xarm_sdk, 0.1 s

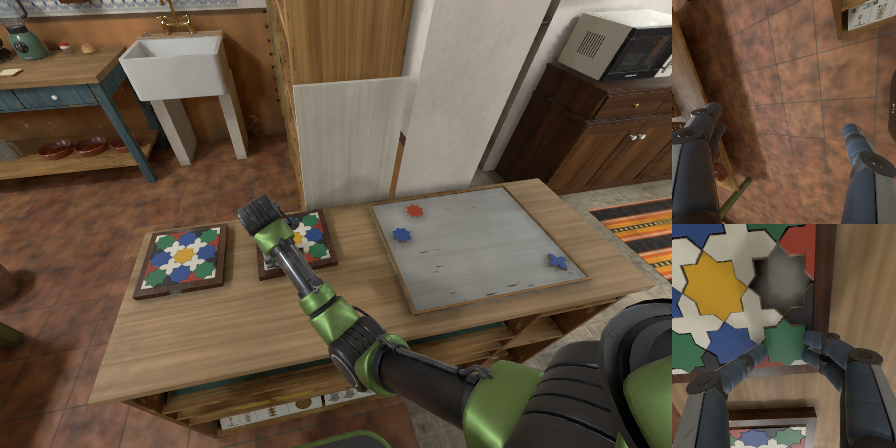R 627 59 842, -2 0 -100, -100 -4 2, 37, tips 0 -27 144, 12 28 146, -12 27 146. L 166 492 650, 13 42 -90, -27 -85 -44, 126, tips 0 75 145, 12 -74 147, -12 -74 146. Base. Head -12 47. Camera 111 -15 1499, 66 -14 -73, -21 -98 0
right.set_servo_cartesian([626.7, 58.5, 841.6, 179.1, 0.0, -87.5])
right.set_gripper_position(251)
right.move_thumb(0.0, -27.0, 144.5)
right.move_index(11.5, 28.1, 146.4)
right.move_middle(-11.5, 26.6, 146.4)
left.set_servo_cartesian([165.8, 492.1, 649.8, -153.8, 0.0, -17.7])
left.set_gripper_position(850)
left.move_thumb(0.0, 75.0, 145.1)
left.move_index(11.5, -74.1, 146.8)
left.move_middle(-11.5, -73.8, 146.5)
base.move(0.0, 0.0, 0.0)
head.move(-12.0, 47.1)

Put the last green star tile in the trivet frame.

right.set_servo_cartesian([626.2, 57.6, 840.7, 179.0, 0.1, -87.7])
right.set_gripper_position(150)
right.move_thumb(0.0, -15.8, 141.4)
right.move_index(11.5, 17.7, 143.6)
right.move_middle(-11.5, 16.2, 143.5)
left.move_thumb(0.0, 75.2, 145.0)
left.move_index(11.5, -73.9, 146.1)
left.move_middle(-11.5, -73.9, 146.2)
